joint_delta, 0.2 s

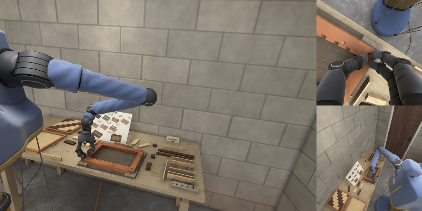R joints 57 67 -99 135 -65 -32 53, 359 -314 72, -4 8 -100, -10 99 9, 5, tips 0 -15 177, 15 17 178, -15 9 176. Torso joints 919. Base. Camera -637 -641 790, 94 -18 -29, -16 -98 9

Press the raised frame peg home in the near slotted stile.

R500500500500500500500508t500496500i500500499m500508502 B500500500
